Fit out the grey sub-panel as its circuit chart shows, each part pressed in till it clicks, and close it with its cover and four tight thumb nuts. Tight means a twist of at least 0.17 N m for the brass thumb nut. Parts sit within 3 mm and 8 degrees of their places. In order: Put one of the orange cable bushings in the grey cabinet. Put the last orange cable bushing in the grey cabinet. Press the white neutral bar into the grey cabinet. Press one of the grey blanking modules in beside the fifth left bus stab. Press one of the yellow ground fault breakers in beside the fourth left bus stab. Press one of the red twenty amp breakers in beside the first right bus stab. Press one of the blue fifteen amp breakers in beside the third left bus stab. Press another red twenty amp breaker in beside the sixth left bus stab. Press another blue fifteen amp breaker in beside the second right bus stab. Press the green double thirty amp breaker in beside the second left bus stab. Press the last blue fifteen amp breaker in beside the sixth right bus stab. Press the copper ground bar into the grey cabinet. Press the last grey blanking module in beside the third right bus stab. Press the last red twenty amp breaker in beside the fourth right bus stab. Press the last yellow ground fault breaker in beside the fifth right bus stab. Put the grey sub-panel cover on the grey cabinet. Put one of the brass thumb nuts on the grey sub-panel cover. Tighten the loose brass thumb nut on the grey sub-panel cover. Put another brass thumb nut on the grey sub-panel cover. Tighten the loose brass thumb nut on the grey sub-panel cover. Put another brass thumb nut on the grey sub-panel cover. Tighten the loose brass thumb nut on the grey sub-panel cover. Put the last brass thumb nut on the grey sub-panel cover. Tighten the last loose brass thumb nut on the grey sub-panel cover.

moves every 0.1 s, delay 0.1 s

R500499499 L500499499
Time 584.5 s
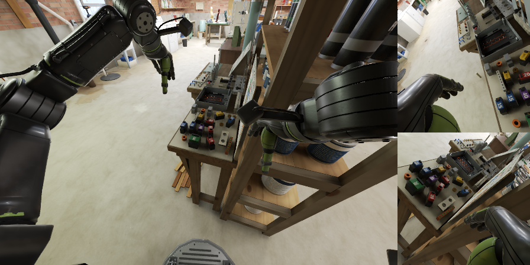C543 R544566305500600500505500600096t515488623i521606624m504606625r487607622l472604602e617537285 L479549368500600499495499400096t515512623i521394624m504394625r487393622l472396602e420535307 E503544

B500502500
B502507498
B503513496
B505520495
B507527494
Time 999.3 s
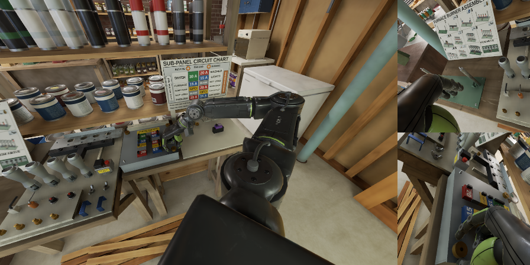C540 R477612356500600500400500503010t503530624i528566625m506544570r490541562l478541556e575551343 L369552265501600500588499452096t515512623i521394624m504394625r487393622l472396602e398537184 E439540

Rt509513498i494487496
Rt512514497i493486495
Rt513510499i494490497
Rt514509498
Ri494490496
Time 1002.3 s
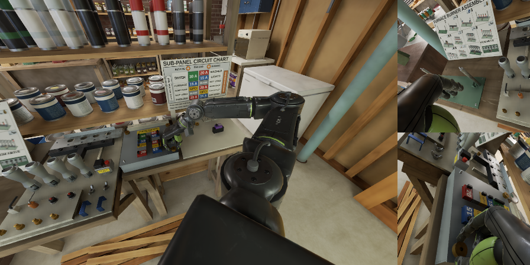C540 R477612356500600500400500503008t510531624i519563625m506544570r490541562l478541556e575551343 L369552265501600500588499452096t515512623i521394624m504394625r487393622l472396602e398537184 E439540

Rt504501499i497501500
Rt501498500i498504500
Rt500496500i499505500
Rt497497500i503503500
Rt490500500i509500500
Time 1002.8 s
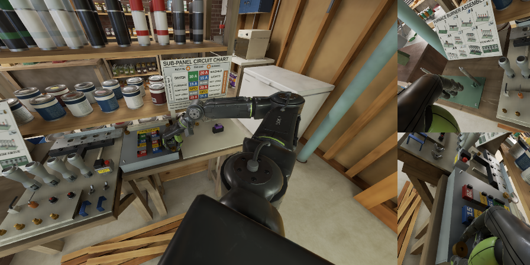C540 R477612356500600500400500503013t517528624i515568625m506544570r490541562l478541556e575551343 L369552265501600500588499452096t515512623i521394624m504394625r487393622l472396602e398537184 E439540

R500499499t485505500i513496500
Rt486508499i513493499
Rt493509499i506492499
Rt503511499i498490498
Rt510513498i493486496
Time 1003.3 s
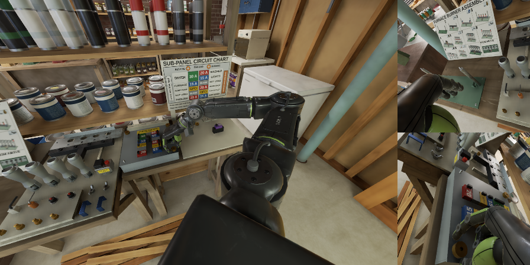C540 R477612356500600500400500503005t500534624i531562625m506544570r490541562l478541556e575551343 L369552265501600500588499452096t515512623i521394624m504394625r487393622l472396602e398537184 E439540

Rt512514498i494487496
Rt513509499i495491497
hold
Rt514510497i494491496
Rt514511496i494490495
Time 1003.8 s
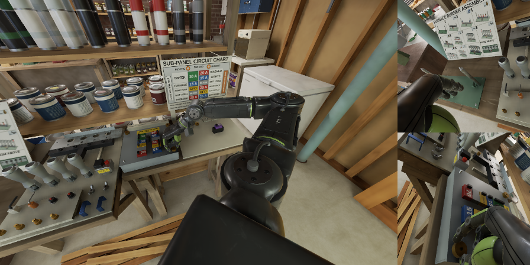C540 R477612356500600500400500503001t503536624i527559625m506544570r490541562l478541556e575551343 L369552265501600500588499452096t515512623i521394624m504394625r487393622l472396602e398537184 E439540

Rt514512495i494489495
Rt513514495i494488495
Rt512515494
hold
Ri500486496
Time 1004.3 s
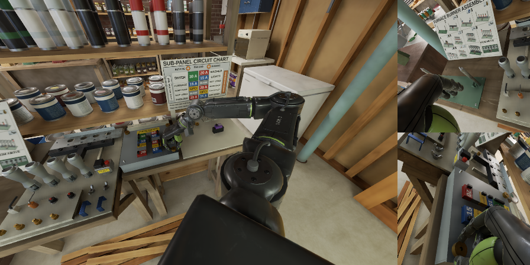C540 R477612356500600500400500503008t512531624i518563625m506544570r490541562l478541556e575551343 L369552265501600500588499452096t515512623i521394624m504394625r487393622l472396602e398537184 E439540

Rt503499500i498503500
Rt502496500i498506500
Rt500496500i500505500
Rt494498500i506502500
Rt487503500i512497500
